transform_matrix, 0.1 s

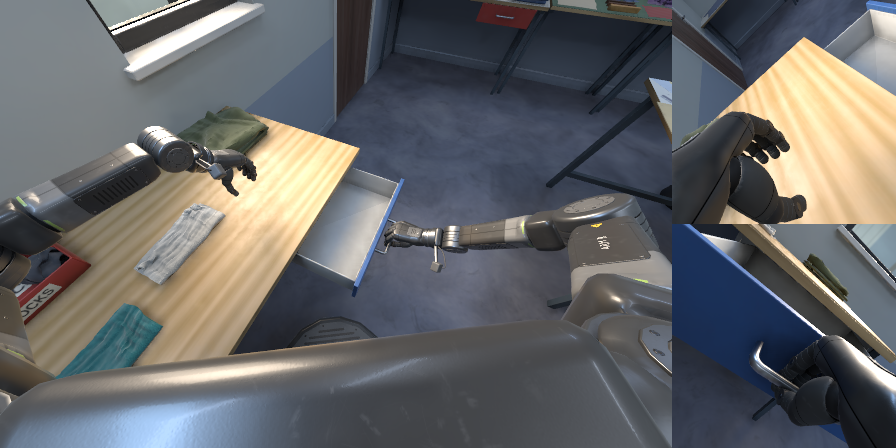R 410 -240 696, 18 30 -94, 49 80 35, 0, tips 16 50 120, 22 57 126, 5 49 123, -13 53 122, -28 65 109. L 533 214 932, 0 0 -100, -81 58 0, 52, tips 15 -13 124, 21 -80 125, 4 -80 126, -13 -81 121, -28 -82 110. Base. Head -6 58. Camera 68 -6 1426, 52 -6 -85, -10 -99 0
right matrix: -0.851 0.493 0.182 0.410 0.526 0.796 0.300 -0.240 0.003 0.351 -0.937 0.696; gripper: 0.000; thumb: 0.016 0.050 0.120; index: 0.022 0.057 0.126; middle: 0.005 0.049 0.123; ring: -0.013 0.053 0.122; little: -0.028 0.065 0.109
left matrix: -0.581 -0.814 0.003 0.533 -0.814 0.581 -0.004 0.214 0.002 -0.005 -1.000 0.932; gripper: 0.052; thumb: 0.015 -0.013 0.124; index: 0.021 -0.080 0.125; middle: 0.004 -0.080 0.126; ring: -0.013 -0.081 0.121; little: -0.028 -0.082 0.110
base: 0.000 0.000 0.000
head: -0.105 1.007

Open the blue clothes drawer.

right matrix: -0.847 0.499 0.185 0.400 0.532 0.794 0.292 -0.255 -0.001 0.346 -0.938 0.698; thumb: 0.019 0.072 0.108; index: 0.019 0.034 0.117; middle: 0.005 0.045 0.121; ring: -0.012 0.047 0.120; little: -0.028 0.063 0.109
left matrix: -0.581 -0.814 0.004 0.532 -0.814 0.581 -0.003 0.213 0.000 -0.005 -1.000 0.932; ring: -0.013 -0.080 0.121
head: -0.103 1.005
